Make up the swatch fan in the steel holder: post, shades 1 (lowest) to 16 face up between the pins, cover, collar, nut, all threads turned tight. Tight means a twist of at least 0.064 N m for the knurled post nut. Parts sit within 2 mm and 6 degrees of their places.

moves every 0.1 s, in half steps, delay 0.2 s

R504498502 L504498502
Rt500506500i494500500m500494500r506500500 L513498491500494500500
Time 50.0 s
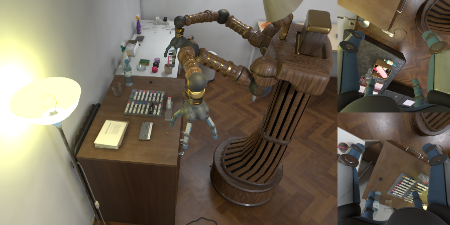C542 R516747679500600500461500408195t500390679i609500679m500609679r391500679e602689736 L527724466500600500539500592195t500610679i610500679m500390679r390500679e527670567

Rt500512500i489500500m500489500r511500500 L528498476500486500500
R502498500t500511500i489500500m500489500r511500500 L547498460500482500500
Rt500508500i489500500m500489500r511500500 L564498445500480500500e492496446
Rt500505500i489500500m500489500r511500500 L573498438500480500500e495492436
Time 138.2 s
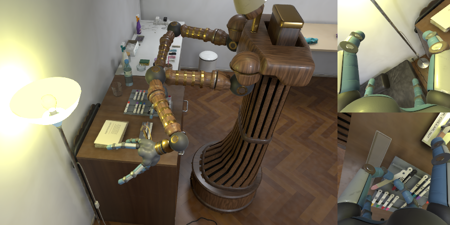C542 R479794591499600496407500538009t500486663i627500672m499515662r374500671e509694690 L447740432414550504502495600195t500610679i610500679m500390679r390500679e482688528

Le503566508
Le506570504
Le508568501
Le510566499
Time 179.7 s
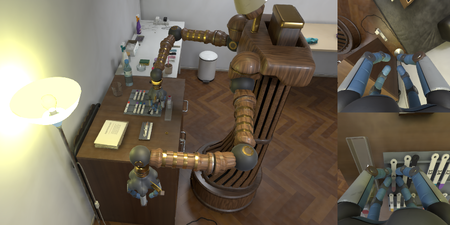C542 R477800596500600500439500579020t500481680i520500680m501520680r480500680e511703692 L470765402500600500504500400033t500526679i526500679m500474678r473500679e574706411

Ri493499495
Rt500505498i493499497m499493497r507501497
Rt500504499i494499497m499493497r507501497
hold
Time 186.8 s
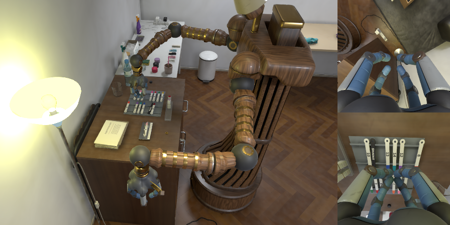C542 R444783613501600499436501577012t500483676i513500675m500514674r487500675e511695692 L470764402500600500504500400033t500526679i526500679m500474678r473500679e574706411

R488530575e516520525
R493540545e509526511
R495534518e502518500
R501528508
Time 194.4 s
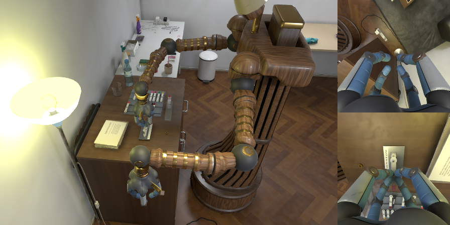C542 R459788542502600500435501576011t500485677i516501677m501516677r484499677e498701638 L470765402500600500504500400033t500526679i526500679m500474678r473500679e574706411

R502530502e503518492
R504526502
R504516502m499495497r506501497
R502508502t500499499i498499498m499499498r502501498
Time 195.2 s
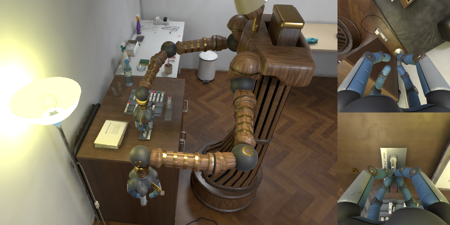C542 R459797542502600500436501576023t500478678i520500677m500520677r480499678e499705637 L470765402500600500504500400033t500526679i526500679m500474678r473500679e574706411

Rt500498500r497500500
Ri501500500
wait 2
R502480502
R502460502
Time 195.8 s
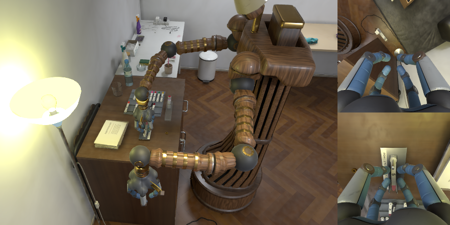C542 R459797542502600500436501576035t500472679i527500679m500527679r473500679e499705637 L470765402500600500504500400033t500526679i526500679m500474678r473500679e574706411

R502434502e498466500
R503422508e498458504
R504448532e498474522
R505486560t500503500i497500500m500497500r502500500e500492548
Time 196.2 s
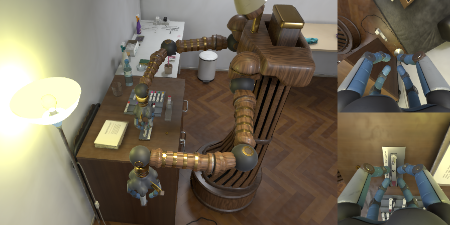C542 R459789542501600500435501576035t500472679i527500679m500527679r473500679e498701638 L470765402500600500504500400033t500526679i526500679m500474678r473500679e574706411

R503508586500502500500t500508500i492500500m500491500r508500500e502504572
R502504598t500512500i488500500m500488500r511500500e506500580 Le490496501
R506508602t500512500i488500500m500488500r512500500e511502583
R506502600t500502499i496500498m500495498r504500498e515498583
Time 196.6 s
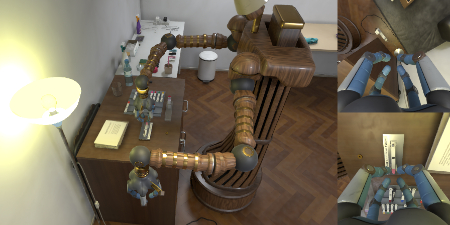C542 R459784556500600500436501577025t500478679i523500679m500522679r477500679e499697655 L470765402500600500504500400033t500526679i526500679m500474678r473500679e574706411

R508510600t500505497i491500495m500490495r509500495e518506581
R506508600t500501500i499500500m500499500r501500500e520502577
R504504600502502500500t500503500i497500500m500496499r503500500e524496576
R504506600t500505498i493500497m500493496r506500497e528502576
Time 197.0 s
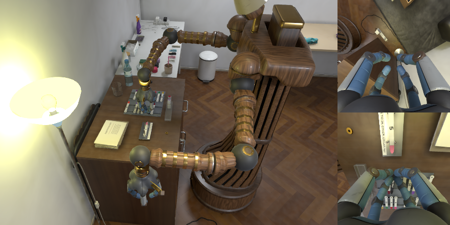C542 R460785575501600499436501577008t500485678i514500677m500513677r486500677e502697670 L471765402500600500504500400033t500526679i526500679m500474678r473500679e574705411

R504502598r507500496e530498572
R506508600t500500501i500500502m500501502r499500502e534500572
R504508600t500499500i500501500m500500501r499501500e536500569
R504506600t500502499i497501499m500497499r502500499e537500565
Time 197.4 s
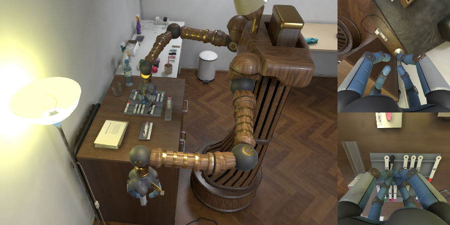C542 R461787600500600500437500577003t500488678i512499677m500511677r488499677e511696693 L470765402500600500504500400033t500526679i526500679m500474678r473500679e574706411

R506506600500502500500t500501500i499500499m500499499r500501500e541502563
R503506596t500504498i495500497m500495497r504500498e541500559
R504512580t500503499i496500498m500496498r503500499
R505514558
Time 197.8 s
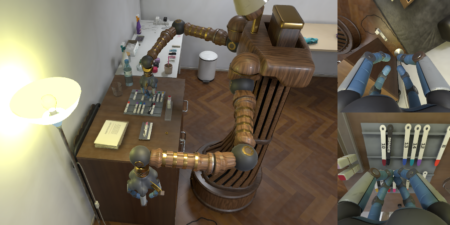C542 R462788619500600500437500578005t500487678i512500678m500512678r487500678e518695705 L470765402500600500504500400033t500526679i526500679m500474678r473500679e574706411

R503516536t500502499r503500499
R502516520502500502500
R501512508
hold
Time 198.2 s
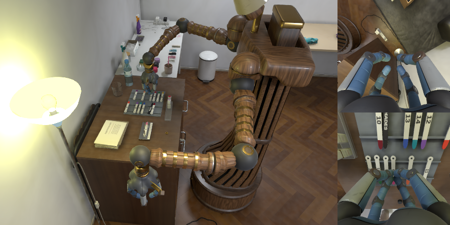C542 R462791633500600499437501578004t500488678i512500678m500511678r487500678e525697713 L470765402500600500504500400033t500526679i526500679m500474678r473500679e574706411

hold
hold
R504498502
hold
hold
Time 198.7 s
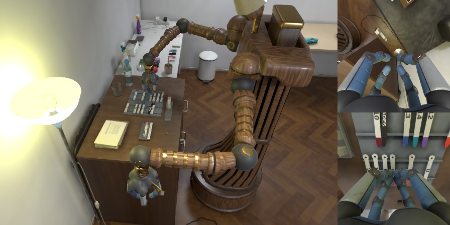C542 R462793633500600500437500578004t500488678i512500678m500511678r488500678e525698714 L470765402500600500504500400033t500526679i526500679m500474678r473500679e574706411

hold
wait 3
R504516502
R506532500500498498500
R504530500e493518490
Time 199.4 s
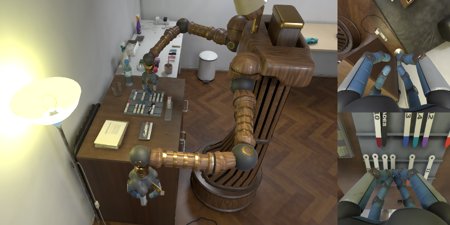C542 R462794634500600500437500578004t500488678i512500678m500511678r488500678e525699714 L470765402500600500504500400033t500526679i526500679m500474678r473500679e574706411

R500516502e496504494
R500506502
R498502502
R494500502t500503498i494500497m500494497r504500497
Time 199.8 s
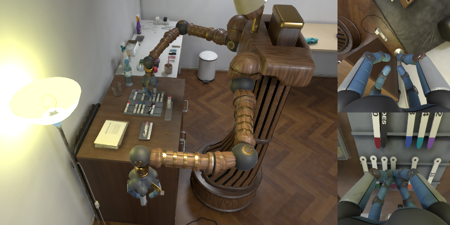C542 R462799633501600500437500577004t500488678i512500678m500511678r488500678e525701713 L470765402500600500504500400033t500526679i526500679m500474678r473500679e574705411

R494498502t500505497i491500496m500492495r507500496
R496494502
R500486502i492500496
R504478502t500501499i497500498m500497498r502500499
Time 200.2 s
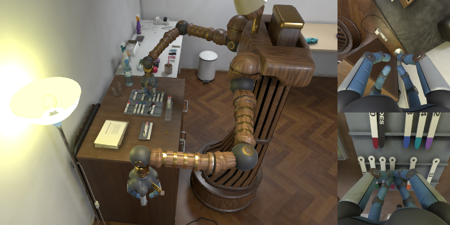C542 R461799633501600500437500577003t500488678i511500678m500510678r488500677e524701712 L470765402500600500504500400033t500526679i526500679m500474678r473500679e574706411

R508476501t500494500i506500499m500506500r495500500
R506484502t500490501i511500501m500511501r490500502
R504494502t500490501i511500501m500511501r490500501
Rt500494501
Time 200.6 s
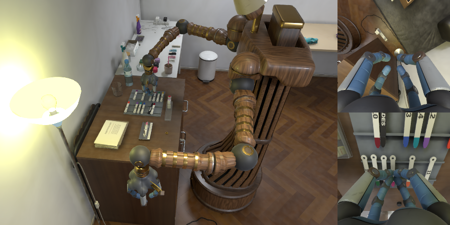C542 R462795633500600500437500577009t500485678i514500677m500513677r486500677e525699713 L470765402500600500504500400033t500526679i526500679m500474678r473500679e574706411

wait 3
R502498502
hold
hold
R504508502
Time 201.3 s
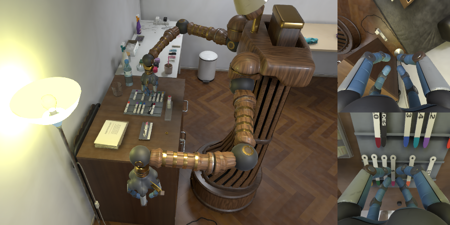C542 R462795633500600500437500577026t500477679i523500679m500523679r477500678e525699713 L470765402500600500504500400033t500526679i526500679m500474678r473500679e574706411

R504518502498502502500
R504520502
R502514502e496502494
R502510502e491502489
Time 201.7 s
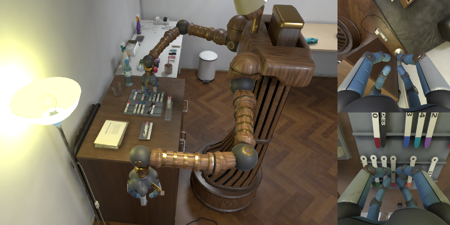C542 R462797634500600500437500578026t500477679i523500679m500523679r477500678e525700713 L470765402500600500504500400033t500526679i526500679m500474678r473500679e574706411

R502508502
R504508502
R504504502500500500500
hold
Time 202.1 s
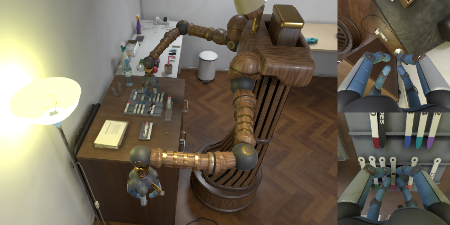C542 R462800634500600500437500578026t500477679i523500679m500523679r477500678e525701713 L470765402500600500504500400033t500526679i526500679m500474678r473500679e574705411

hold
Rt500503500i498500500m500498500r502500501
Rt500505500i495500500m500496500r504500501
R502500502t500505500m500496500
Rt500505500i495500500m500495500r506500500
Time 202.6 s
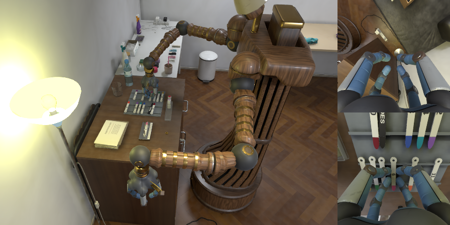C542 R462800634500600500437500578024t500478679i522500679m500522679r478500679e525702713 L470765402500600500504500400033t500526679i526500679m500474678r473500679e574705411

Rt500501499i499500499m500499499r502501499
Rt500504498i495500497m500495497r506501497
Rt500505496i492500495m500493495r508501495
Rt500505497m500494497
Rt500504498m500494498r507501497
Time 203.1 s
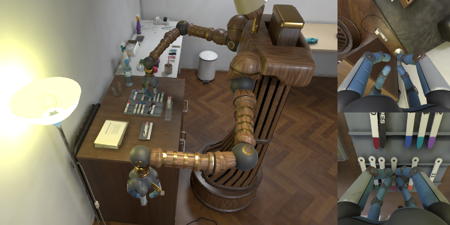C542 R462800634500600500437500578016t500482679i518500678m500518678r482500679e525702713 L470765402500600500504500400033t500526679i526500679m500474678r473500679e574705411

Rt500503499i494499497m499494497r506501497
hold
R502498500
R502488500
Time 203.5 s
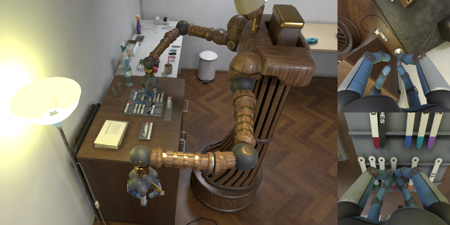C542 R462800634500600500437500578011t500485677i517501677m501516677r485499677e525702713 L470765402500600500504500400033t500526679i526500679m500474678r473500679e574705411

R502474502
R502456502
R502442500e498468498 Le492498501
R501430490e494460494
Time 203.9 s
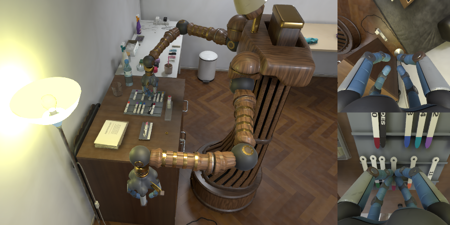C542 R462796634500600500437500578011t500485677i516501677m501516677r485499677e525700713 L470765402500600500504500400033t500526679i526500679m500474678r473500679e574705411

R502426474e487462483 Le492496501
R502444444e471474462 Le494510502
R501466416500498498500e455492441
R498482402e448496426
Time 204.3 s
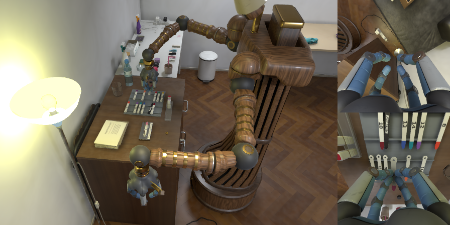C542 R462782629499600500437500578011t500485677i516501677m501516677r485499677e524692713 L470765402500600500504500400033t500526679i526500679m500474678r473500679e574704411

R498496400e450502422
R500500400e454508421
R500496400e458508421
R502500400498498500500e459512415
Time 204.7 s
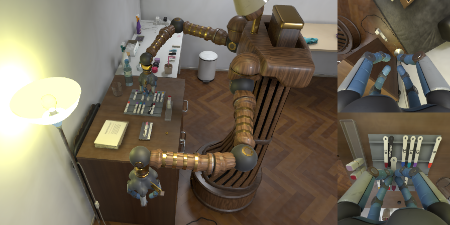C542 R461779607501600500437501577011t500485677i516501677m501516677r485499677e514691699 L470765402500600500504500400033t500526679i526500679m500474678r473500679e574707411

R502500400e463510413
R500498400e467510410
R500498400e471514408
R500498400e475512406
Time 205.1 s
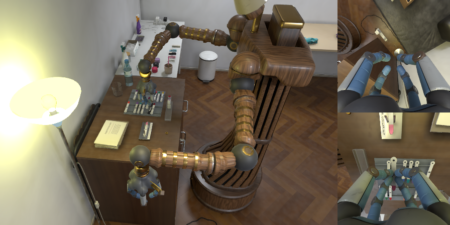C542 R461779584501600500436501577011t500485677i516501677m501516677r485499677e505692680 L470765402500600500504500400033t500526679i526500679m500474678r473500679e574706411

R500498400e481510407
R500500400e484510403
R500500404498498500500e489510405
R500500424e494506424
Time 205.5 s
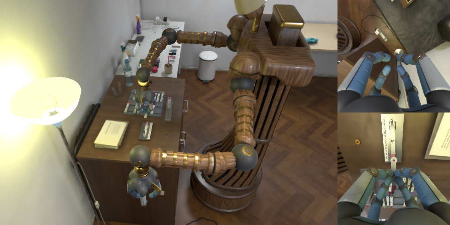C542 R460779562501600499436501577011t500485677i516501677m501516677r485499677e500694660 L470765402500600500504500400033t500526679i526500679m500474678r473500679e574705411

R502502448
R502506470498500502500
R501508484
hold
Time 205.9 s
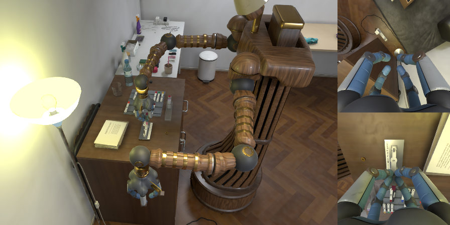C542 R460780546502600499435502576011t500485677i516501677m501516677r485499677e498695644 L470765402500600500504500400033t500526679i526500679m500474678r473500679e574706411

R502500500
hold
R504498502
hold
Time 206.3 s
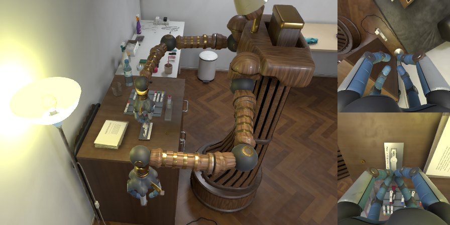C542 R459781544501600499435502576011t500485677i516501677m501516677r485499677e498696642 L470765402500600500504500400033t500526679i526500679m500474678r473500679e574706411

hold
hold
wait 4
R501506492
R499512484500500498500
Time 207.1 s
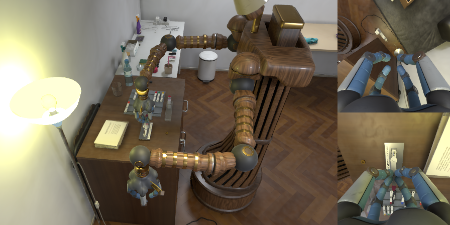C542 R459781544501600498435502576011t500485677i516501677m501516677r485499677e498696642 L470765402500600500504500400033t500526679i526500679m500474678r473500679e574706411

R501512488
R502508498
R502510502
R502512504
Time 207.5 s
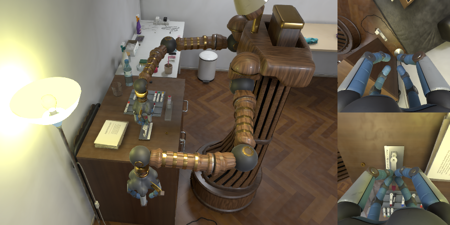C542 R459784542502600499436503576011t500485677i516501677m501516677r485499677e498698639 L470765402500600500504500400033t500526679i526500679m500474678r473500679e574706411

R504514502
R502516502
R502522502
R502526502e501510488
